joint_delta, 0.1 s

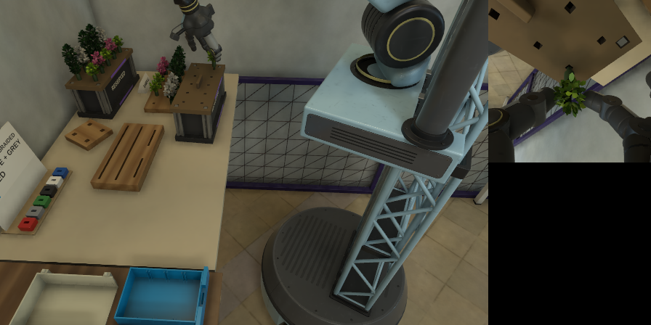R joints -29 42 -38 111 5 40 20, 636 -109 1002, -13 -36 -92, 89 -44 4, 28, tips 0 -27 175, 30 95 176, 0 25 178, -30 106 172. Torso joints 603. Base. Camera 10 777 1521, 35 -62 -70, -87 -49 0

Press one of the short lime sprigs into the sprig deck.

R502506504500503494500485t500515495i500500500m500474490r500502499 B500500500
